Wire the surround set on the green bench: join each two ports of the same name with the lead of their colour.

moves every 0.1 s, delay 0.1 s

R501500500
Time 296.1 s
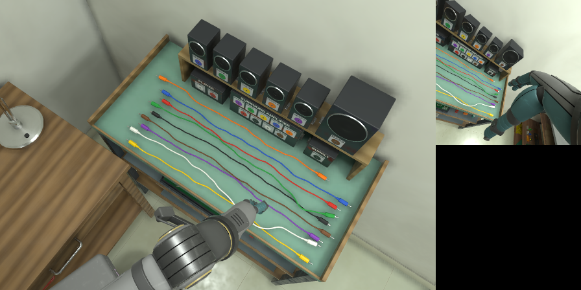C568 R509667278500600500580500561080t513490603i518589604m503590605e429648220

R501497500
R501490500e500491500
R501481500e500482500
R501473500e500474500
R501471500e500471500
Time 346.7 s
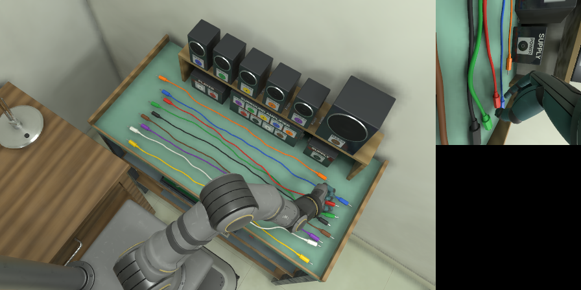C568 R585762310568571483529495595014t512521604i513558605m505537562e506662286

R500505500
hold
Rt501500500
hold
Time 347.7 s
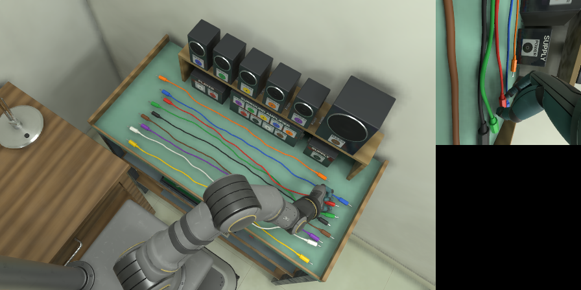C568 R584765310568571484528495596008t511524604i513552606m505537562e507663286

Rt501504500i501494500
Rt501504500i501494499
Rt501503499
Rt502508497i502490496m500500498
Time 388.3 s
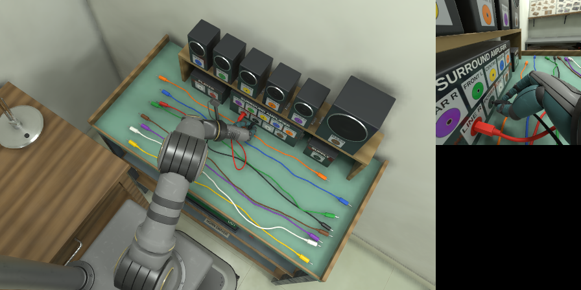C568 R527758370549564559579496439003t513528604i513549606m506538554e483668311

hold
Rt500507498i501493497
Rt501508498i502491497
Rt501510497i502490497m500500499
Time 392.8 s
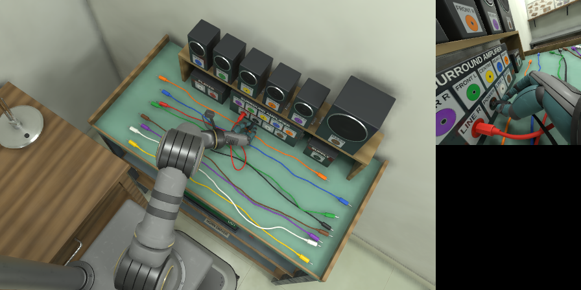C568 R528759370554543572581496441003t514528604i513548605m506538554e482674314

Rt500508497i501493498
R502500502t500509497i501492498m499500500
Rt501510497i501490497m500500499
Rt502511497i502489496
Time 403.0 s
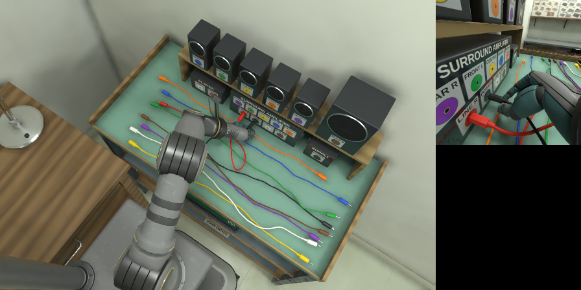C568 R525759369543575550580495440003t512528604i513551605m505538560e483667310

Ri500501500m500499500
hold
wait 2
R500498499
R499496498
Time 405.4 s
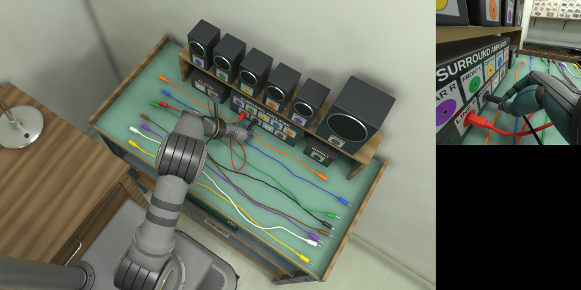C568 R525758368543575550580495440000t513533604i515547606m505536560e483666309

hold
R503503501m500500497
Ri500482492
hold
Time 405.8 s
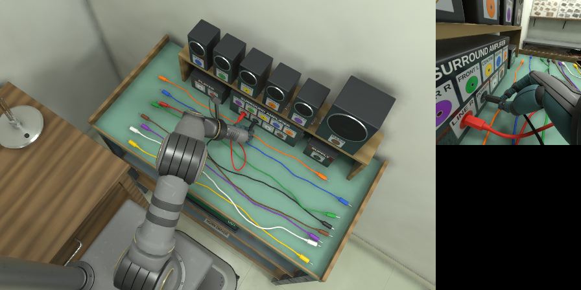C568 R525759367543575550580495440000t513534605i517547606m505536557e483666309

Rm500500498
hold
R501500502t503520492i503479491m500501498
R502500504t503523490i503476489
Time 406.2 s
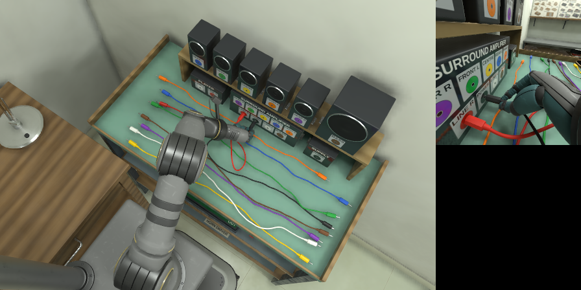C568 R526759367543575550580495440000t512534604i515547606m505536554e483666309

R503500506t504523489i504476488
R503500508t504523489m500501499
R504501510i505475487
R505501512
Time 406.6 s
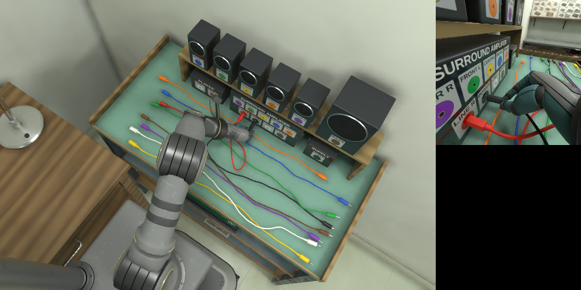C568 R526759368543576550580494440000t511535604i513547606m505538553e483667310

R505501513
R505500512
hold
hold
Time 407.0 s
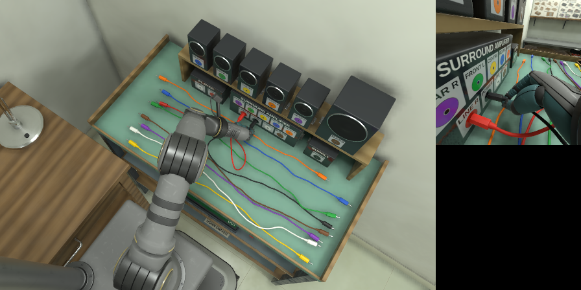C568 R526760369543576549579494439000t510540602i514544605m505538553e484668310

hold
R503498505
R501498502t506516492i504479489
R499499499
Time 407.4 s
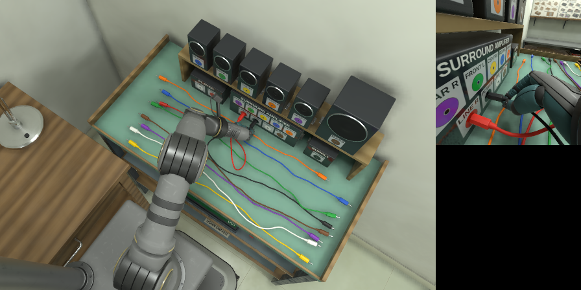C568 R526760369543576549579495440000t509540602i514544605m505538553e484668310

R498499497
R498499497
hold
hold
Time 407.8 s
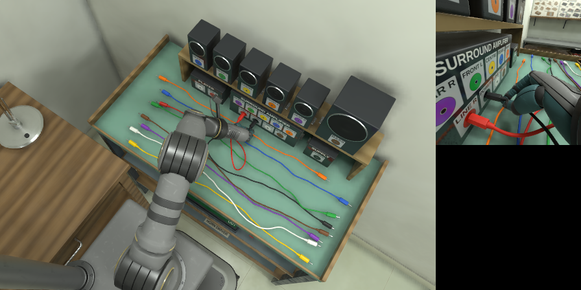C568 R526760368543575550580495440000t508541602i515543605m505538553e483667310

hold
R500498501
R501497504
R503497506
R504496509
R505496511
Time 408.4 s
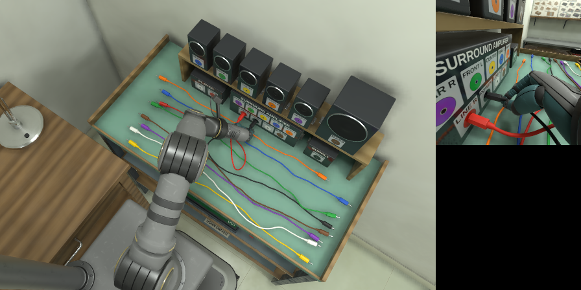C568 R526761369543576550580495440000t508541601i515543604m505538553e484668310

R506496512
Ri504480490
hold
hold
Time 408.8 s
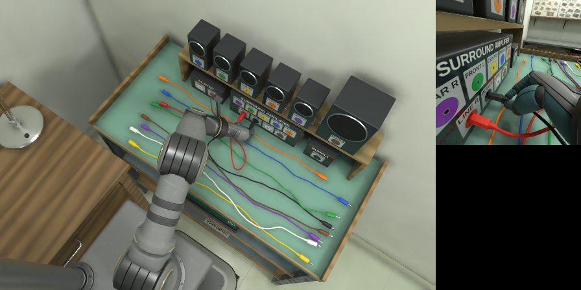C568 R526760369543576549579495439000t507542601i514543605m505538553e484668311

hold
Rt508514494
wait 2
R506498509
R506498508
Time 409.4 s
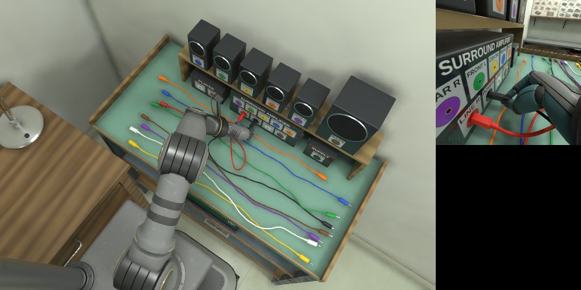C568 R526761369543576549579495439000t507544600i514543605m505538552e484669311

R506499508
R506499508
R505499508
hold
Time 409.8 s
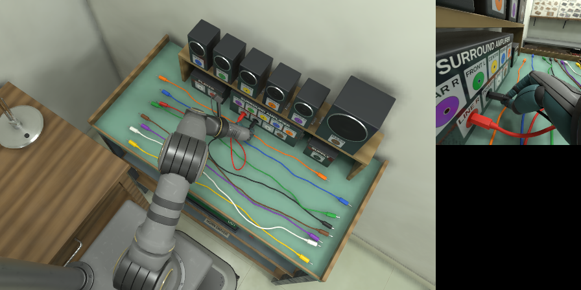C568 R527761369543576549579495439000t507544600i514542604m505538553e484669311

hold
R502499502t508512494i504482490
R499499498t507503499i502490495m500500502
R499499497t506488503i500505500m500499505
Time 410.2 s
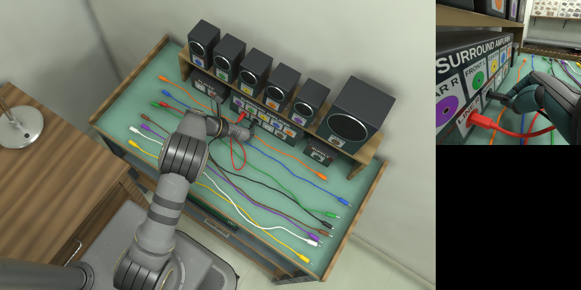C568 R527761369543576550579495440000t507544600i514541604m505538553e484669311

Rt504480504i498515501m500499506
Rt505478504i498517502m500499507
Rt505482503i498514502m500498505
R500499499501500500500t502493501m500499504
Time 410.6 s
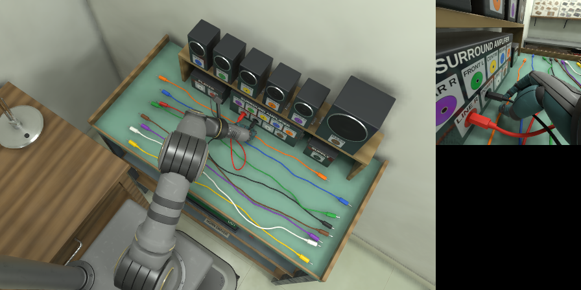C568 R526761369543575550580495440006t511526604i513554605m505537559e484668311

R501497501503500498500m500500502
R502495503505500497500
R504495505507500495500
R505495505507500495500
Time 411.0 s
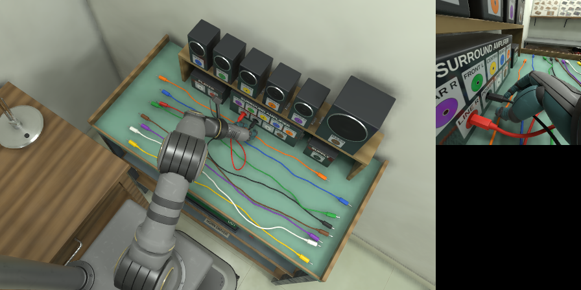C568 R527760369544573553580495440012t512522604i513557605m505536562e483668311

R505497504506500496500
R503498502504500497500
R502499501
hold
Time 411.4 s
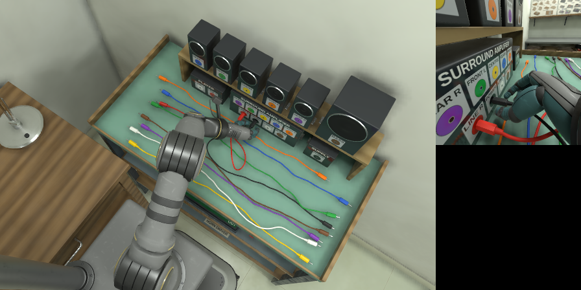C568 R528759371547567557579495440012t512522604i513557605m505537562e483669311

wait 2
Rt500503500i500498500
Rt500505500i500495500
Rt500505500
Rt500505500i500495500
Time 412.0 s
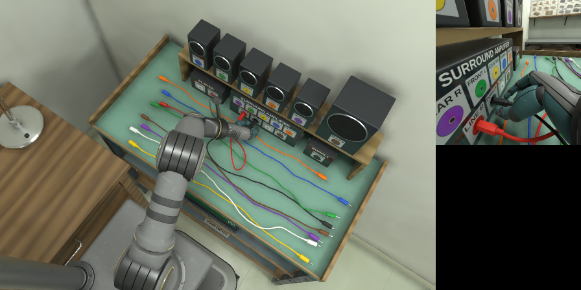C568 R528759371548567557579495440009t512524604i513555605m505537562e483669311

Rt500504500i500495500
Rt500504500i500495500
Rt500501500i500497500
Rt501510496i502490496m500500499
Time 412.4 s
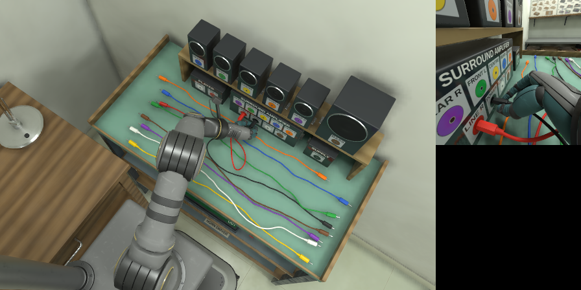C568 R528759371548567557579495440003t512528605i513551606m505537562e482669311

Rt503520492i504481491m500500497
Rt503527488i505475487
Rm500500497
Rm500500497
Rt504525488
Rt503522490i504479490m500500497
Rt502515494i502486494
Rt502511496i502489496m500500497
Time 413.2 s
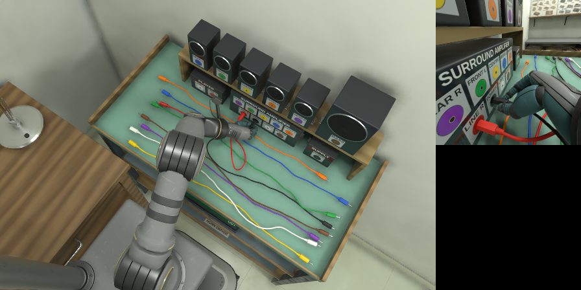C568 R528759371548567557579495439000t512530604i513549605m505537557e483669312

hold
Rm500500498
Rm500500498
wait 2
R500498499t502513495i502487495m500501499
Rt502514495
Ri502486495
Rt502515495
Ri503485494
Rt503516494
hold
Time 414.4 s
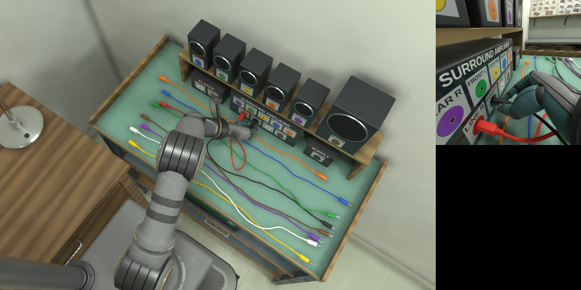C568 R528759371548567557579495439001t512529604i513549605m505538552e482669311

Rt503517494i502484493
R501499502500502500500i502483493
R502499505500506500500t503518493
R502500508500510500500t503519493i501482492
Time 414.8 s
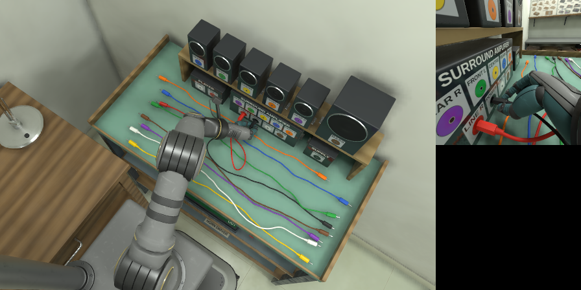C568 R528759371548567557579495439001t513530604i516549605m505538552e483669312

R502501510501513500500t504521491i498479490
R502501510501513500500t507523490i499477488
R502501508500512500500t509524489
R502500508500510501500
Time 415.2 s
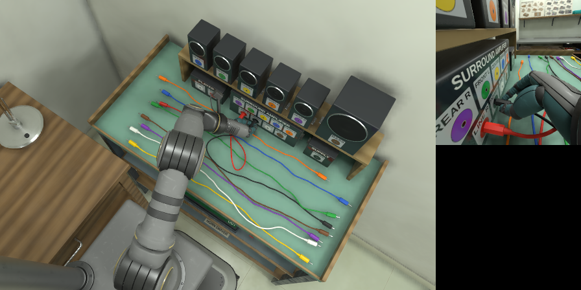C568 R528759372555567551571495430000t509531604i514549605m505538552e482673314

R503500508500508501500t511523490
R503501507500506501500
R503501506
R503501506
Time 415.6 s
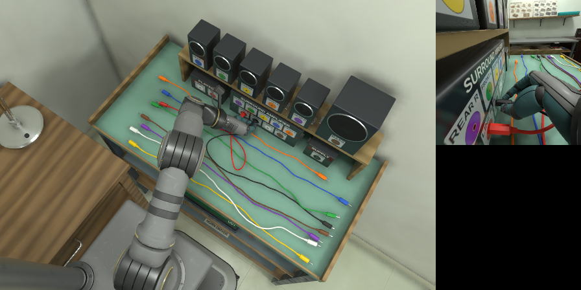C568 R528759373559567545564495423000t508532603i513550605m505538552e482676316

hold
Rt513521491
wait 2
R502501503501500500500t514520491
R501500501
R499500499
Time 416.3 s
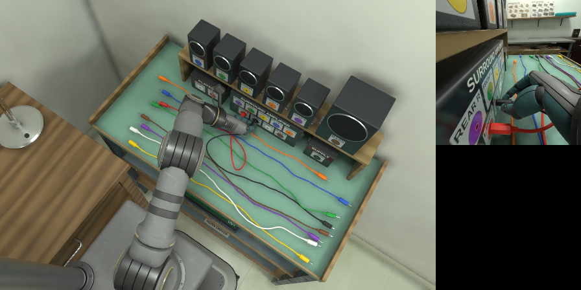C568 R528758373560567544562495422000t508533603i513551605m505538552e482677316

R498499497
hold
Rt514521490
hold
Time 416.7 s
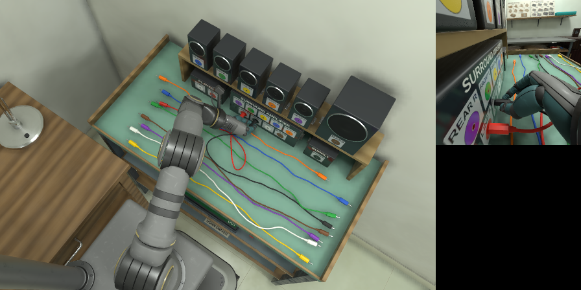C568 R528759373560567544562495422000t510532603i514550605m505538552e482676316

hold
Rt510516493i503481492
R500499500500499500500t504506498i501493498
R501499500500493500500t500499500i500501500
R501499499500488500500t500499500i500501500
R500497497500486500500t500498500i500501500
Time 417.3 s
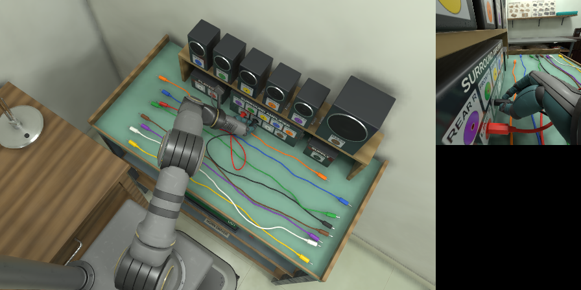C568 R528758373559567545564495423001t510531603i514552606m505538552e482675315

R499494495500488500500t500498500i500501500
R497489493500487500500t501493500i500505499m500500502
R495483490500485501500t501492500i499506499m500499505
R491476486500481501500t502493501i499504500
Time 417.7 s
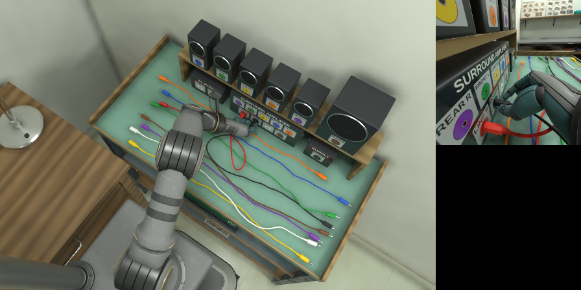C568 R527757372553567552573495432004t510529604i514553606m505538552e482670312

R486473483500479501500m500500505
R476477485500477501500m500500505
R466483490500476501500
R458491495501475502500m500499503
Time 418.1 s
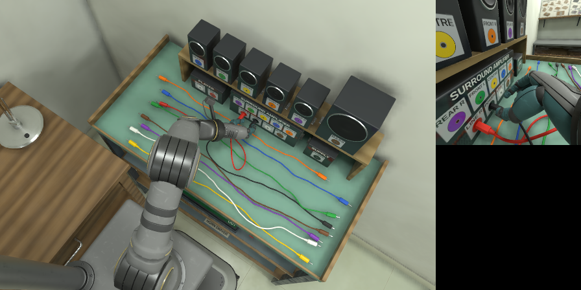C568 R522749368539567564587496451013t512522604i513558606m505537559e480658304

R453496499501475502500m500500502
R451499501501475502500t501500500
R450500502500475502500
R450500503500475502500
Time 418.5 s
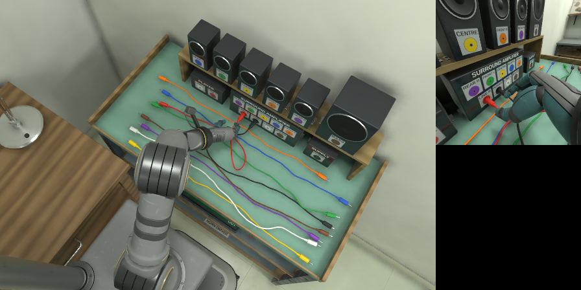C568 R508747367519567572597498477013t512521605i513558606m505537562e476652298

R450500503500475502500
R449501503501475502500
R450502503501475502500
R450502504501474502500
